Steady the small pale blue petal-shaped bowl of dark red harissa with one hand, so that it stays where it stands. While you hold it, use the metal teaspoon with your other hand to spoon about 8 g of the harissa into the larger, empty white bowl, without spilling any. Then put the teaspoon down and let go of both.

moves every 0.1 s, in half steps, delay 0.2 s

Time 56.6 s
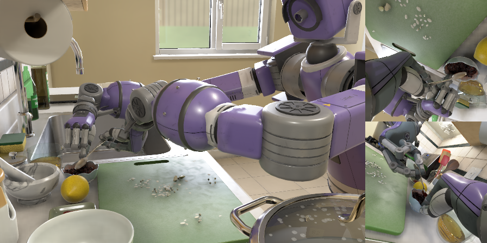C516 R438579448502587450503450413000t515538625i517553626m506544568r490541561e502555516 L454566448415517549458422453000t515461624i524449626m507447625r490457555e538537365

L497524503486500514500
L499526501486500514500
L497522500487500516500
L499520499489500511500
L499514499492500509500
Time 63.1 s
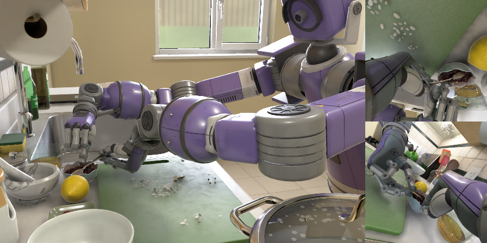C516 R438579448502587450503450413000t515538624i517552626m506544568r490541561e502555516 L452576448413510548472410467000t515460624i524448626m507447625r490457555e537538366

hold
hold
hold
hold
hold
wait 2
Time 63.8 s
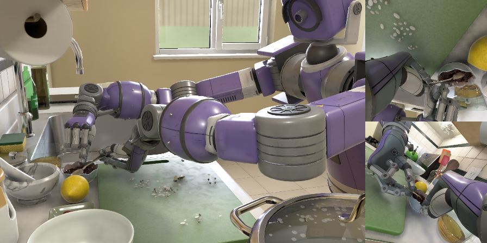C516 R438579448502587450503450413000t515538624i517552626m506544568r490541561e502555516 L452576448413510548472410467000t515460624i524448626m507447625r490457555e537538366

hold
hold
hold
hold
hold
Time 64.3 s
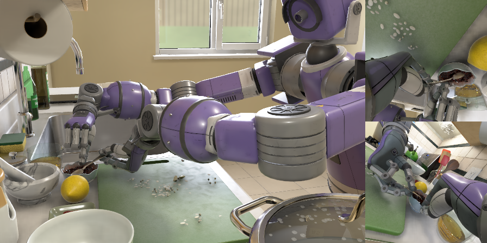C516 R438579448502587450503450413000t515538624i517552626m506544568r490541561e502555516 L452576448413510548472410467000t515460624i524448626m507447625r490457555e537538366

hold
hold
hold
hold
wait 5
L500494500501498499500
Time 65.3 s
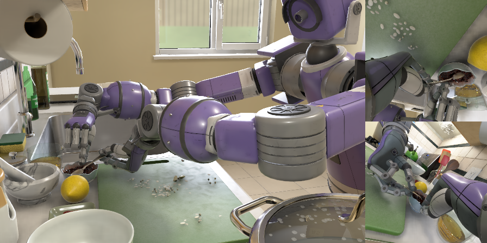C516 R438579448502587450503450413000t515538624i517552626m506544568r490541561e502555516 L452576448413510548472410467000t515460624i524448626m507447625r490457555e537538366

L501488501506496494500
L501478504508494489500
L501472504510492484500
L500470506510490479500
L500474506508490472500
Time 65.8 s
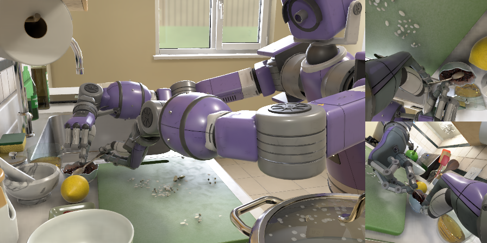C516 R438579448502587450503450413000t515538624i517552626m506544568r490541561e502555516 L453573449412512546469413463000t515460624i524448626m507447625r490457555e537537366

L501476507505492469500
L500482508504492467500
L499494504503494477500
L499506501501496487500
L499512499
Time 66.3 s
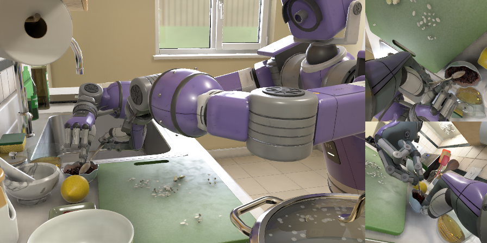C516 R438579448502587450503450413000t515538624i517552626m506544568r490541561e502555516 L453567450414532539452426454000t515460624i524448626m507447625r490457555e534532371

L496514499
L493512496499500501500
L490508493497500503500
L490504490497500503500
L491504492496500504500e500492500
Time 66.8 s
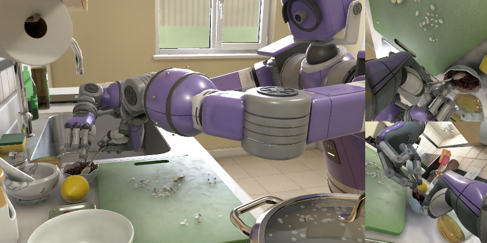C516 R438579448502587450503450413000t515538624i517552626m506544568r490541561e502555516 L452570450415536538449428453000t515460624i524448626m507447625r490457555e533533372

L493504493496500507500
L494504497494500509500
L500508500492500511500
L503510503487500516500
L506510503486500517500
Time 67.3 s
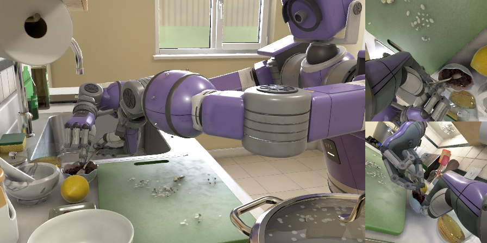C516 R438579448502587450503450413000t515538624i517552626m506544568r490541561e502555516 L450571448413533537452424456000t515460624i524448626m507447625r490457555e533532372

L507508507486500517500
L507508507486500517500
L507506507486500517500
L507506504487500516500
L507506504486500517500
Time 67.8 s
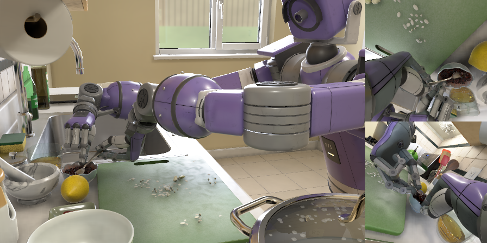C516 R438579448502587450503450413000t515538624i517552626m506544568r490541561e502555516 L451573449409523533465412466000t515460624i524448626m507447625r490457555e533530372

L507506504486500517500
L506502506487500516500
L504500504487500516500
L503498503489500514500e497498506
L504494501492498511500
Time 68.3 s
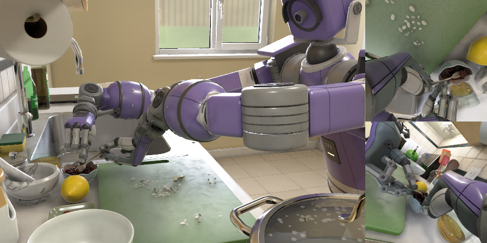C516 R438579448502587450503450413000t515538624i517552626m506544568r490541561e502555516 L452574450406513531480405478000t515460624i524448626m507447625r490457555e533531372

L503490503493498510500
L503492503493500507500
L501494501496500504500
hold
hold
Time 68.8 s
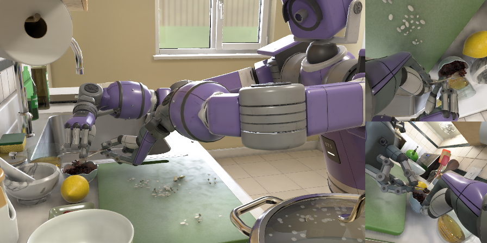C516 R438579448502587450503450413000t515538624i517552626m506544568r490541561e502554516 L453572451405505530490402486000t515460624i524448626m507447625r490457555e532531373

hold
hold
L500494500497500503500
L499488499496498504500
L499482499494494506500
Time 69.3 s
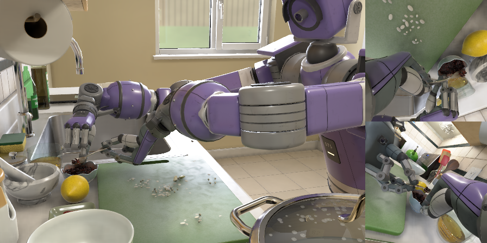C516 R438579448502587450503450413000t515538624i517552626m506544568r490541561e502554516 L453572451405505529491401486000t515460624i524448626m507447625r490457555e532531374

L497476497493490504500
L496474496492490506500
L496472493490490507500
L500476486492488506500
L501478473493484504500e500480503
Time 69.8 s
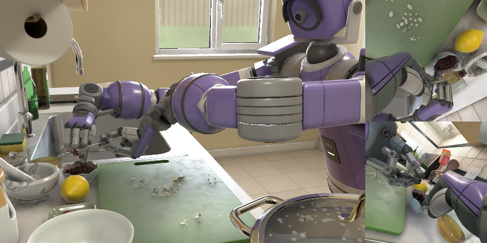C516 R438579448502587450503450413000t515538624i517552626m506544568r490541561e502554516 L453567450403502524495401491000t515460624i524448626m507447625r490457555e531528375

L504482456496480504500e506484491
L507486445497480503500t502485494e513488479
L508488438497478500500e514488477
L507486433497476500500
L507488433497476500500
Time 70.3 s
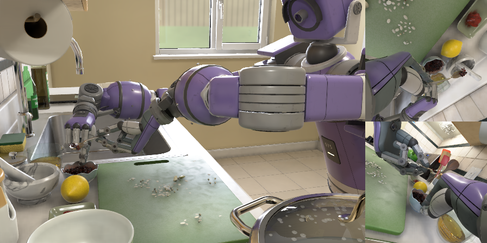C516 R438579448502587450503450413000t515538624i517552626m506544568r490541561e502555516 L453561440400499509501400497000t515460624i524448626m507447625r490457555e532524374

L505486435496476501500
L507488433496478501500
L508490435499478501500e518488476
L507494431501478501500
L507500431503478500500
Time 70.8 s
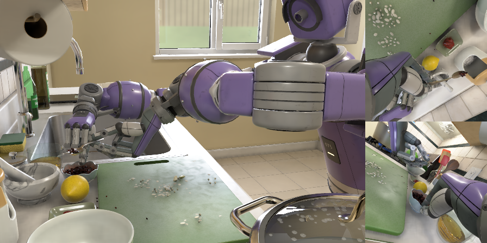C516 R438579448502587450503450413000t515538624i517552626m506544568r490541561e502555516 L455557422401498488502400501000t515460624i524448626m507447625r490457555e536522368

L507504428501478499500
L508502429501478499500
L507500431503478500500e522498474
L507500431504480501500e521496479
L507498442508484497500
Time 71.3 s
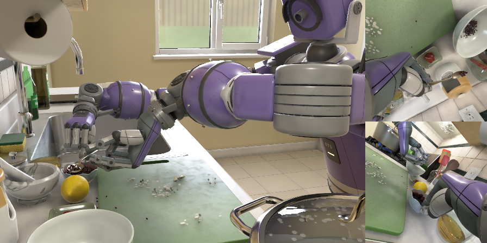C516 R438579448502587450503450413000t515538624i517552626m506544568r490541561e502555516 L457557402405498468502400500000t515460624i524448626m507447625r490457555e542522361

L507498453516488493500
L505494466525494488500
L505492477532498487500
L506492480534500486500
L506494480535500484500
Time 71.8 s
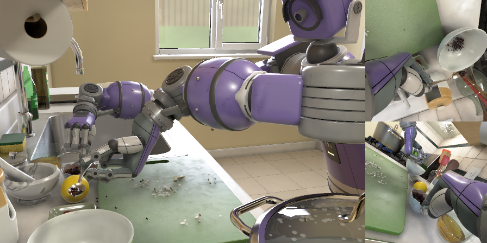C516 R438579448502587450503450413000t515538624i517552626m506544568r490541561e502554516 L459557387411508456498401488000t515460624i524448626m507447625r490457555e548522354

L504494479535500484500
L503494475537500486500
L501494473535502487500
L501496473534502486500
L500496475534500486500
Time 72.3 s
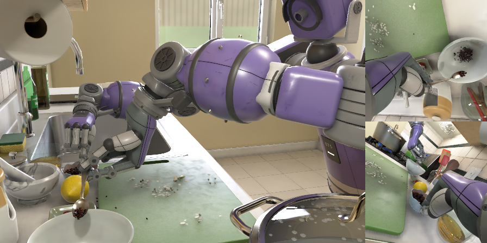C516 R438579448502587450503450413000t515538624i517552626m506544568r490541561e502554516 L461556381414534463484412456000t515460624i524448626m507447625r490457555e555522349

L498496476534500486500
L494496477535500484500
L493496479534500486500
L491498480535500487500
L491500480535500487500
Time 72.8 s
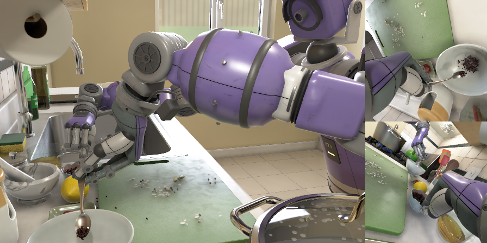C516 R438579448502587450503450413000t515538624i517552626m506544568r490541561e502554516 L460556375420556478473434430000t515460624i524448626m507447625r490457555e557524347

L490500476534500486500
L490502476534500486500
L489504477534500486500
L490506476531500486500
L491506480525500488500
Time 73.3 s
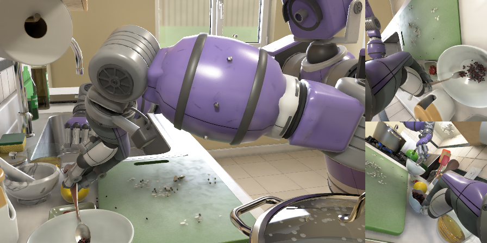C516 R438579448502587450503450413000t515538624i517552626m506544568r490541561e502554516 L458556370428570499466464413000t515460624i524448626m507447625r490457555e552527350

L496506487517498494500
L497502494508498497500
hold
hold
hold
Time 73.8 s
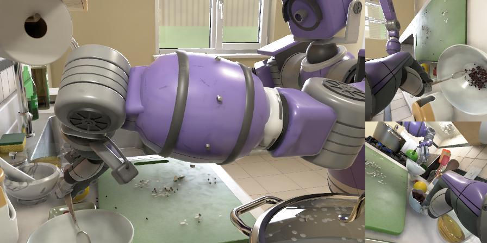C516 R438579448502587450503450413000t515538624i517552626m506544568r490541561e502554516 L457557366434574514464486408000t515460624i524448626m507447625r490457555e545528356

hold
L501494504493500501500
L502486513486500506500
L500476523477500509500
L500468528470500513500
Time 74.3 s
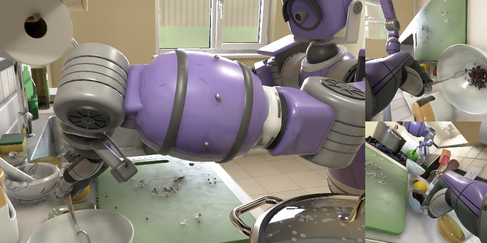C516 R438579448502587450503450413000t515538624i517552626m506544568r490541561e502554516 L457557366434574513464484408000t515460624i524448626m507447625r490457555e546528356

L500466534466500514500
L502468535468502516500e518470487
L500474545473506516500
L502482555480512517500
L501488571489520520500
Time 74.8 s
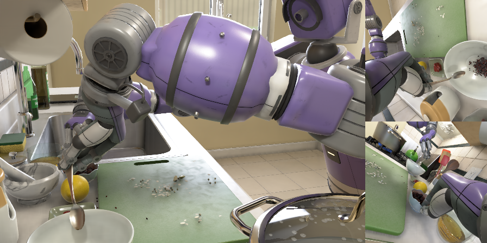C516 R438579448502587450503450413000t515538624i517552626m506544568r490541561e502554516 L456549374426567494467456417000t515460624i524448626m507447625r490457555e551522351

L502496581495526523500
L501500585497530523500
L499500586497532523500
L501502585499532521500
L499504583499530521500
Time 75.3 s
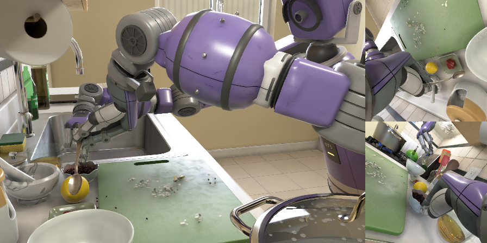C516 R438579448502587450503450413000t515538624i517552626m506544568r490541561e502555516 L456545393414550502463440429000t515460624i524448626m507447625r490457555e552523351

L496510583497528520500
L494516589497526520500
L491520589499526518500e475516523
L491522586499526518500
L489524585499524518500
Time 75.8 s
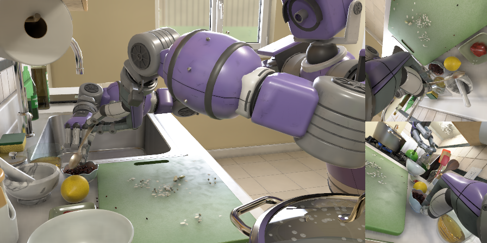C516 R438579448502587450503450413000t515538624i517552626m506544568r490541561e502555516 L455547418409533526458431441000t515460624i524448626m507447625r490457555e547528354

L491528584499522518500
L495534568500520514500
L500540554499516510500t503486495i498509496
L503542534499510507500
L504546524499506507500
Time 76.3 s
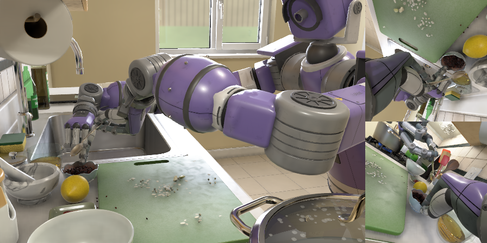C516 R438579448502587450503450413000t515538624i517552626m506544568r490541561e502554516 L453554441413519545458424451000t515460624i524448626m507447625r490457555e540534362

Rt502505499i501494498 L502542516
L499538513497502503500
L497532509494500506500
L496530507493500507500
L496530504490500510500
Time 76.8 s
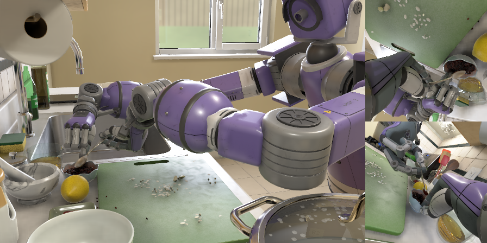C516 R438579448502587450503450413000t515538625i517552626m506544568r490541561e502554516 L454565448415516550459421455000t516460624i524448626m507447625r490457555e538540365

L496528501487500513500e499498501
L497526500486500514500
L499522499486500514500
L499518499489500511500
L499514499493500507500
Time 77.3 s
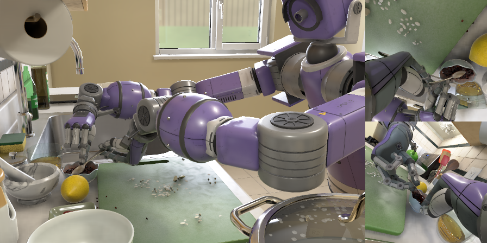C516 R438579448502587450503450413000t515538625i517552626m506544568r490541561e502554516 L453572449413512549467414462000t516460624i524448626m507447625r490457555e538542366

hold
L500502500499500501500
hold
hold
hold
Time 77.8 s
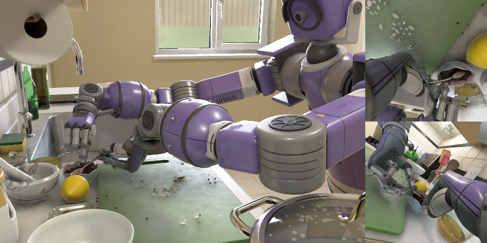C516 R438579448502587450503450413000t516538625i517552626m506544568r490541561e502554516 L452575448413509548474409469000t516461624i524449625m507447625r490457555e538543366

hold
hold
hold
hold
hold
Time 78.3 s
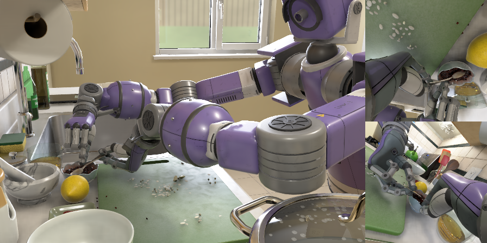C516 R438579448502587450503450413000t516538625i517552626m506544568r490541561e502554516 L452575448413509548474409469000t516461624i524449626m507447625r490457555e538543366

hold
hold
hold
hold
hold
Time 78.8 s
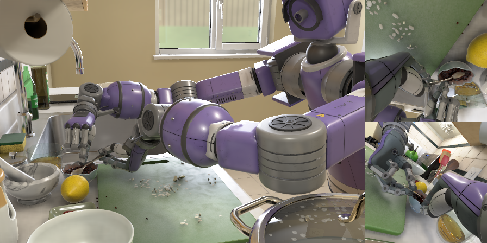C516 R438579448502587450503450413000t516538625i517552626m506544568r490541561e502554516 L452575448413509548474409469000t516461624i524449626m507447625r490457555e538543366

hold
hold
hold
hold
hold
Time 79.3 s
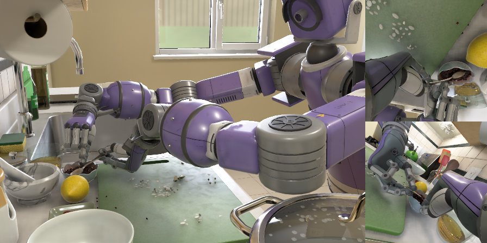C516 R438579448502587450503450413000t516538625i517552626m506544568r490541561e502554516 L452575448413509548474409469000t516461624i524449626m507447625r490457555e538543366

hold
hold
hold
hold
hold
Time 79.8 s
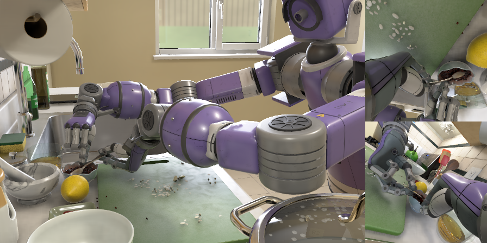C516 R438579448502587450503450413000t516538625i517552626m506544568r490541561e502554516 L452575448413509548474409469000t516461624i524449626m507447625r490457555e538543366

hold
hold
hold
hold
hold
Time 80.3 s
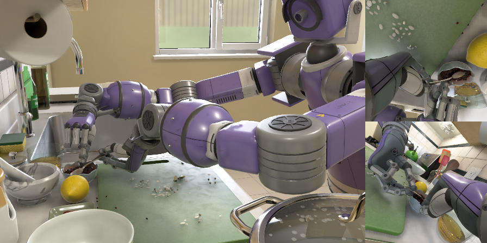C516 R438579448502587450503450413000t516538625i517552626m506544568r490541561e502554516 L452575448413509548474409469000t516461624i524449626m507447625r490457555e538543366

hold
hold
hold
hold
hold
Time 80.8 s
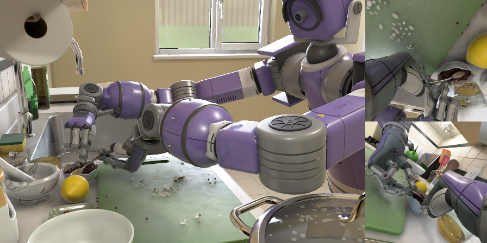C516 R438579448502587450503450413000t516538625i517552626m506544568r490541561e502554516 L452575448413509548474409469000t516461624i524449626m507447625r490457555e538543366

Lt501491497i499505498m499504498
Lt500499500i500501500m500501500
Lt500501500i500499500m500499500
Lt500501500i499499500m500499500
Lt500502500i500497500m500498500
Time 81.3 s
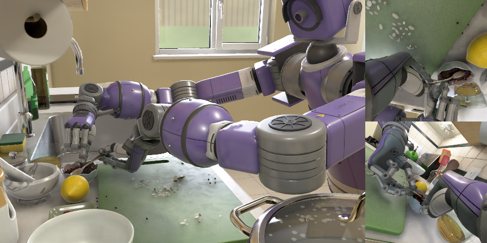C516 R438579448502587450503450413000t516538625i517552626m506544568r490541561e502554516 L452575448413509548474409469000t515461624i525448626m507447626r490457555e538543366

Lt500502500m500497500
Lt500507500i500491500m500492500r500501503
Lt500511500i499489500m500489500r500503506
Lt500508500i499490500r500503507
Lr500501506
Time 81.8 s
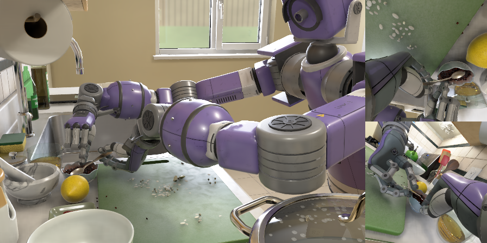C516 R438579448502587450503450413000t516538625i517552626m506544568r490541561e502554516 L452575448413509548474409469008t515465624i525443626m507442626r490457556e538543366

Lr500500504
Lr500500503
Rt500505499
hold
hold
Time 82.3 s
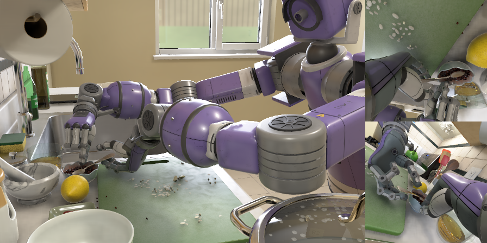C516 R438579448502587450503450413000t516538625i517552626m506544568r490541561e502554516 L452575448413509548474409469025t515473624i524433626m507433626r490460565e538543366

hold
hold
Rt500503499i500496499 L504500499t500503500i500497500m499497500
Rt500501500i500499500 L508500494t500509500i500491500m499491500
Rt500499500i500501500 L515496490t500514500i500486500m500486500
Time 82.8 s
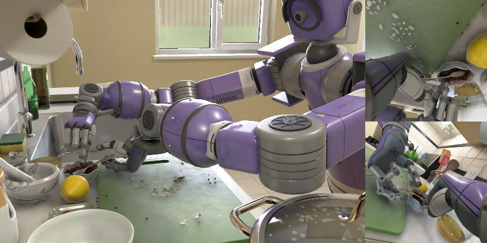C516 R438579448502587450503450413000t515538625i517552626m506544568r490541561e502554516 L452575448413509548474409469025t515473624i524433626m507433626r490460566e538543366

Rt500498500 L523492489t500515500i500485500m500485500
Rt500498500i500503500 L528486486
Rt501498499i500505500 L531478483
R500496500t501494500i499511500m500500502r500500501 L532462481
R500488503t500489499i497519499m500500504r500499503 L535448481
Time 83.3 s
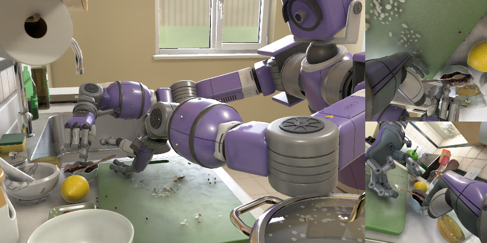C516 R438579448502587450503450413000t515536625i517552626m506544568r490541561e502554516 L457574446413509548474409469059t515490625i524416626m506416626r490460566e541542362

R501478504t500486500i498520498m500500504r500499504 L535438481e524460470
R501470504t500485500i499517499 L535432481
R504458510t500485500i500513500m500500502r500500502 L535428481
R507446516t500490500 L532432484
R517436520r500500501 L525446486
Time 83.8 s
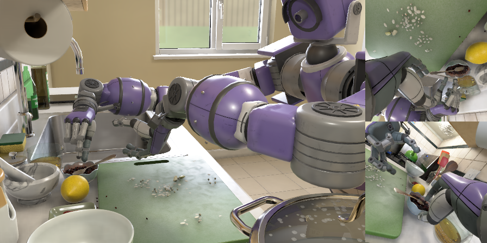C516 R438576448502587450503450413020t515523625i515572625m506543572r490540564e501553518 L466561441413509548474409469062t515492624i524415626m506415626r490460566e547534354

R530430518 L517464491
R540426517 L507480496
R545426517
R538442512
R526458508
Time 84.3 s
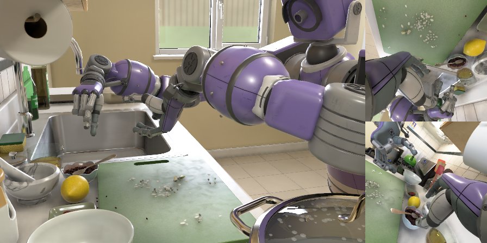C516 R444557453501587450503450413037t515511625i515582625m506543574r490540566e503549527 L473547437413509548474409469062t515492624i524415626m506415626r490460566e551528351

R511478503
hold
hold
hold
hold
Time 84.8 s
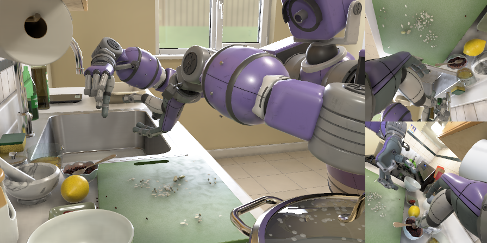C516 R450548455502587450503450413037t515511625i515582625m506543574r490540566e504547533 L472547437413509548474409469062t515492624i524415626m506415626r490460566e551528351

hold
hold
hold
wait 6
R501500501
hold
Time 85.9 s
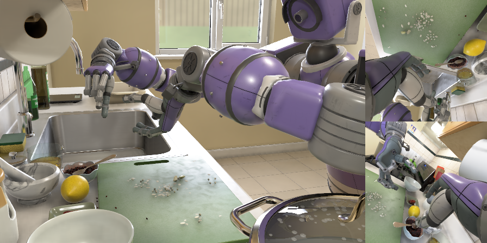C516 R450548455502587450503450413037t515511625i515582625m506543574r490540566e504547533 L472547437413509548474409469062t515492624i524415626m506415626r490460566e551528351

R500500500
hold
hold
hold
hold
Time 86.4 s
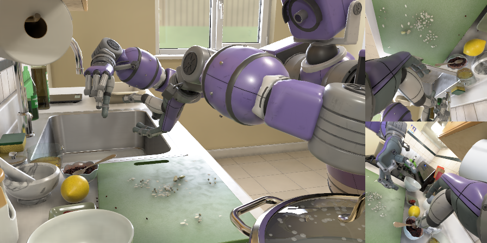C516 R450548455502587450503450413037t515511625i515582625m506543574r490540566e504547533 L472547437413509548474409469062t515492624i524415626m506415626r490460566e551528351

done
